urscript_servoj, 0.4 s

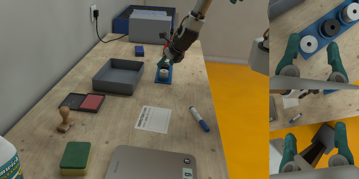R joints -4 -12 11 134 -134 -45 -60, 351 -3 364, 19 54 -82, 73 -63 -25, 72. L joints -16 52 -16 114 -24 -22 -148, 516 170 83, 56 -3 -82, -5 -100 0, 52. Torso joints 841. Camera -224 880 484, 71 -52 -47, -58 -82 4
servoj([-0.0740, -0.2071, 0.1844, 2.3441, -2.3469, -0.7927, -1.0391]) # right
rq_move(0) # right
servoj([-0.2809, 0.9103, -0.2816, 1.9956, -0.4127, -0.3831, -2.5872]) # left
rq_move(71) # left
set_torso([0.841])

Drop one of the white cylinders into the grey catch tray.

servoj([-0.2714, 0.9302, -0.2821, 1.9848, -0.4173, -0.3945, -2.5867]) # left
